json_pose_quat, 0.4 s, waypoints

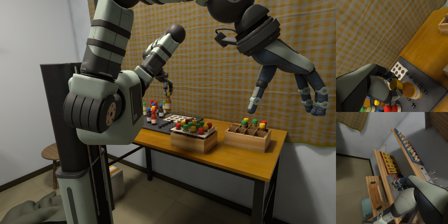R 471 -306 379, 0 0 -100, 100 0 0, 81, tips 13 -10 103, 18 89 104, 3 90 105, -11 90 102. L 182 547 256, 0 -1 -100, -54 -84 1, 20, tips 13 -22 104, 21 -55 106, 5 -54 105, -9 -36 47. Base. Camera 310 -656 472, -11 96 -27, 99 10 -4
{"right": {"position": [0.471, -0.306, 0.379], "rotation": [0.000, -0.707, -0.707, 0.001], "gripper": 0.081, "thumb": [0.013, -0.010, 0.103], "index": [0.018, 0.089, 0.104], "middle": [0.003, 0.090, 0.105], "ring": [-0.011, 0.090, 0.102]}, "left": {"position": [0.182, 0.547, 0.256], "rotation": [0.006, 0.959, -0.283, 0.000], "gripper": 0.020, "thumb": [0.013, -0.022, 0.104], "index": [0.021, -0.055, 0.106], "middle": [0.005, -0.054, 0.105], "ring": [-0.009, -0.036, 0.047]}, "base": [0.000, 0.000, 0.000]}

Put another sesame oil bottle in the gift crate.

{"right": {"position": [0.470, -0.306, 0.379], "rotation": [0.000, -0.707, -0.707, 0.000]}, "left": {"position": [0.321, 0.502, 0.259], "rotation": [0.006, 0.912, -0.411, -0.001], "gripper": 0.005, "thumb": [0.015, -0.036, 0.101], "index": [0.019, -0.046, 0.104], "middle": [0.005, -0.048, 0.103]}}
